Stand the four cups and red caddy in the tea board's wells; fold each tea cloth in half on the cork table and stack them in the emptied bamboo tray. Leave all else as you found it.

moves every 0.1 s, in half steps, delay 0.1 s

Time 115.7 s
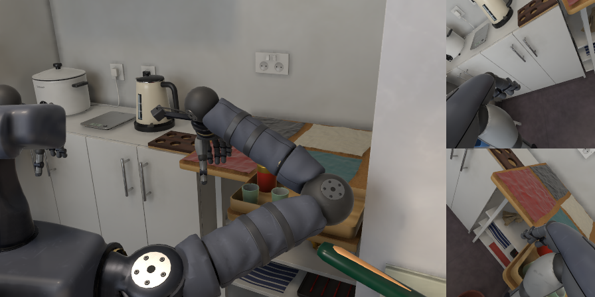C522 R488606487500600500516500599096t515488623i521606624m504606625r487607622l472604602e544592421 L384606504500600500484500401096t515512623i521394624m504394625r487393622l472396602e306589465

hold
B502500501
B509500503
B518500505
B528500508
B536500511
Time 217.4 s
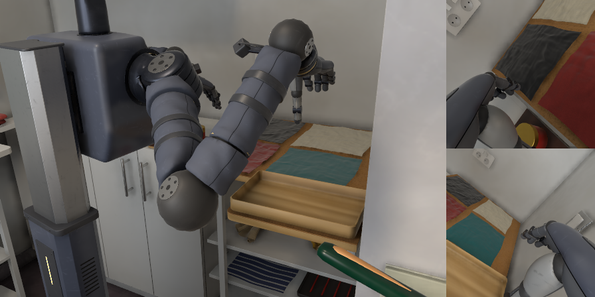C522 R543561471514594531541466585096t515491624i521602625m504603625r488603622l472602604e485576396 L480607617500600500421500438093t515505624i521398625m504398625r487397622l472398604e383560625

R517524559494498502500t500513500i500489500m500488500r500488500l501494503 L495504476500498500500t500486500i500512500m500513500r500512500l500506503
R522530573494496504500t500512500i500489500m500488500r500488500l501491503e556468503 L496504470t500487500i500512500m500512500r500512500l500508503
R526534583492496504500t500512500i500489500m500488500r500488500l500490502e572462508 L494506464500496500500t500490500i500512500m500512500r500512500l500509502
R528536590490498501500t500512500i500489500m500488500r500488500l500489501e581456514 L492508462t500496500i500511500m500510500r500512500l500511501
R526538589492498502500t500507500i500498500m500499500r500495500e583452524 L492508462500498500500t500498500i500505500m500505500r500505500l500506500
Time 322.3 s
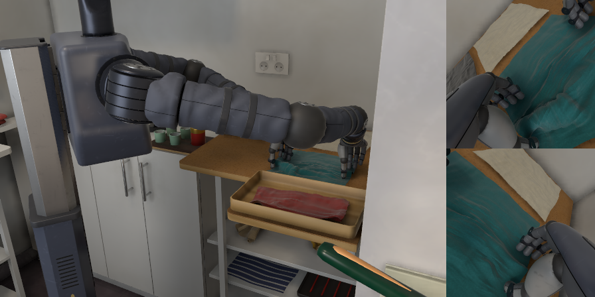C522 R586634539501600502534498594050t515514624i521579625m504579625r488580622l472581610e537567451 L541633557502600501432502427063t515492624i521415625m504415625r487414622l472412609e473571600

hold
L500502500
R500500500
R500502502 L500502500
hold
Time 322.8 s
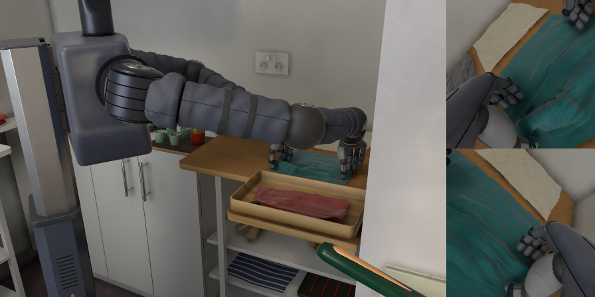C522 R586634539501600502534498594050t515514624i521579625m504579625r488580622l472581610e537568451 L541633557502600501432502427063t515492624i521415625m504415625r487414622l472412609e473571600

hold
Rt501501500
Rt501502500
L500500500502500498500
L498502500504500496500
L498502498508500494500
L498502498508500492500
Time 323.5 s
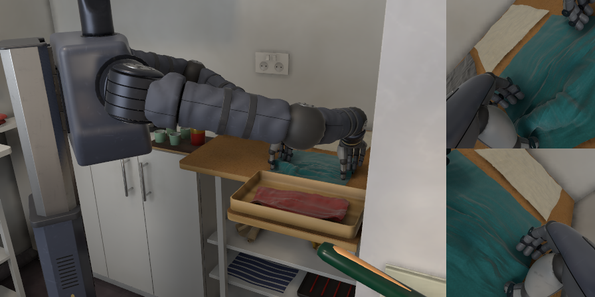C522 R586635539501600502534498594051t515514624i521579625m504579625r488580622l472581610e537568451 L541634557504600504432506427063t515492624i521415625m504415625r487414622l472412609e473572600

L498502498506500494500
Rt501502501
hold
Rt501503500
R500502500
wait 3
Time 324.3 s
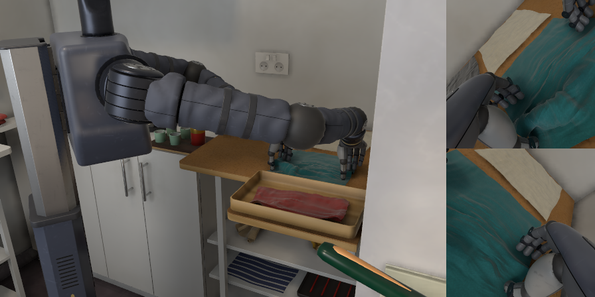C522 R586634539501600502534498594050t515514625i521579625m504579625r488580622l472581610e537568451 L541634557507600507432510427063t515492624i521415625m504415625r487414622l472412609e473572599

hold
Rt502502500 L500502502t499500501
hold
L500502502502500500500
Lt499500500
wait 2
L498504500
L498504496t499500499
L496504492
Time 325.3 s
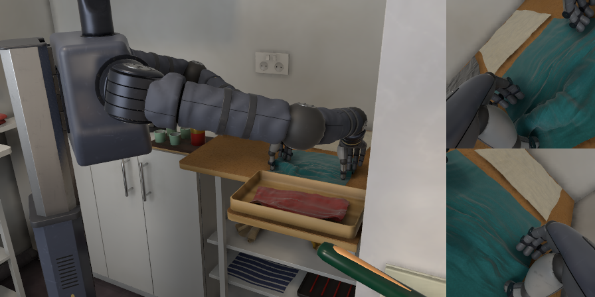C522 R586634539501600502534498594050t515514625i521579625m504579625r488580622l472581610e537568451 L541634557507599508432510427062t515492625i521415625m504415625r487414622l472412609e473572599

L495504490
L491502486
L491502482
Rt501502499 L491502480t500504500
L491502482t501505500
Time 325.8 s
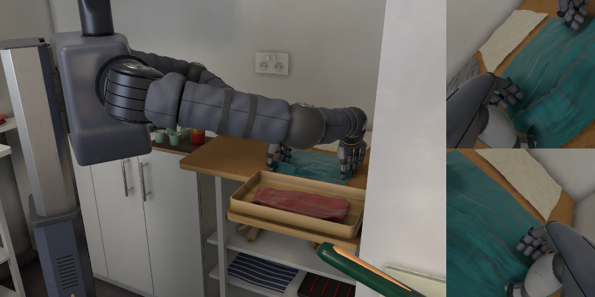C522 R586634539501600502533498594050t515514625i521579625m504579625r488580622l472581610e537568451 L539634553507599508432510427060t514489624i521415625m504415625r487414622l472412609e474573597

L491502484
Rt501502500 L493502484t502505501
L495502488t502505501
L496502492t502505501
Lt502506500
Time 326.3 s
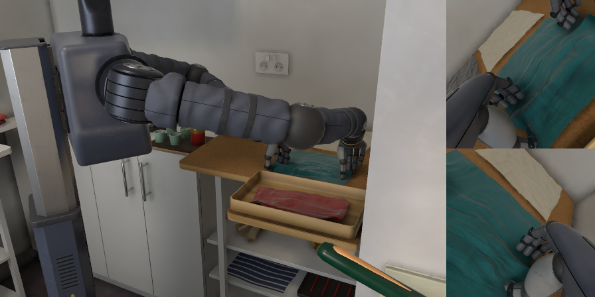C522 R586635539501600502534498594049t515515624i521579625m504579625r488580622l472581610e537568451 L537634550507599508432510427061t514490625i521415625m504415625r487414622l472412609e475574595

Rt500501501
L498504498
Lt502505500
Rt500498500i500502500m500502500r500502500l500503500 Lt502507499i500498500m500498500r500498500l500498500
R500498500t500497500 L498500498t502508499
R500492500i500502500m500502500r500502500 L500494500
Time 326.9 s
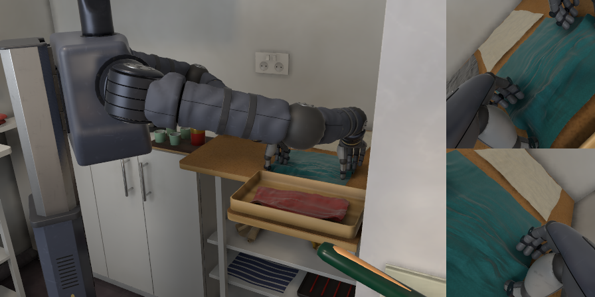C522 R586634539501600502534498594051t515514625i521580625m504580625r488581622l472584610e537568451 L537634549507599508432510427067t516495624i521413625m504413625r487413622l472410609e475574595

R502484498 L500484502t501505500e502488504
R500478500 L500476502t500499500e504482504
R498480500 L500478502t499496500
R500486500 L500486502t499495500
R502492500 L500494502
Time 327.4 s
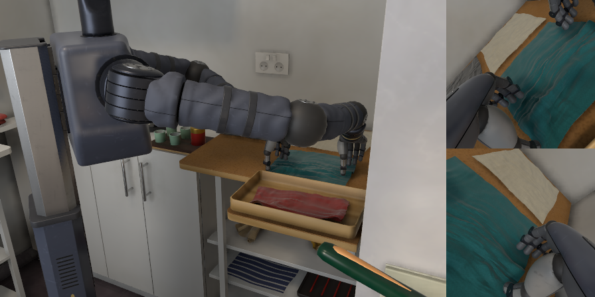C522 R586630539501600502534498594054t515513625i521581625m504581625r488582622l472584610e537565450 L537629550507599508432510427068t516496624i521413625m504413625r487412622l472410609e476571596

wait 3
L500500500
hold
L500498498
hold
hold
L500500500
